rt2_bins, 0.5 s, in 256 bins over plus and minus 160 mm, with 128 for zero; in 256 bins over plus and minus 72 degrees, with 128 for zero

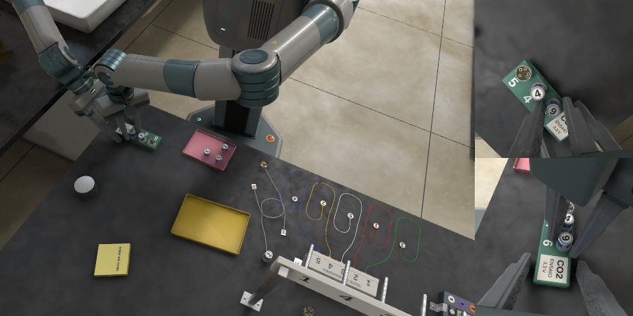R 457 -283 17, 9 59 -80, 99 -15 0, 68. L 474 -249 39, 0 0 -100, 77 -64 0, 28. Base. Camera 981 108 874, -53 -3 -85, -24 96 12

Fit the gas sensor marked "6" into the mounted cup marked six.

0 127 126 136 128 128 128 119 127 128 136 128 128 128 200 128 128 128
